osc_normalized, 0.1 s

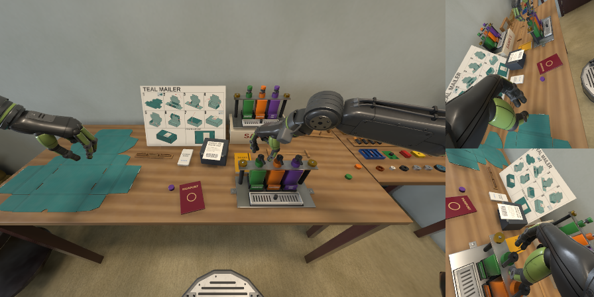R 460 -133 185, 1 0 -100, 76 65 0, 42, tips 14 18 124, 24 75 125, 7 75 125, -10 40 66, -21 40 59. L 399 399 237, 0 0 -100, -47 88 -1, 14, tips 15 -32 124, 23 -61 126, 7 -61 125, -10 -40 66, -21 -39 59. Base. Head 0 43. Camera 104 1 537, 73 0 -68, 0 -100 0

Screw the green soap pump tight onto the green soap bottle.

[0.002, 0.001, -0.054, 0.006, 0.000, 0.240, 0.12, 0.000, 0.000, 0.000, 0.000, 0.000, 0.000, 0.000, 0.000, 0.000, 0.000, 0.000, 0.000, 0.000, 0.000, 0.000, 0.000, 0.002, -0.001, 0.000, 0.000, 0.000, 0.71, 0.000, 0.000, 0.000, 0.000, 0.000, 0.000, 0.000, 0.000, 0.000, 0.000, 0.000, 0.000, 0.000, 0.000, 0.000, 0.000, 0.000, 0.000, 0.000, 0.000]
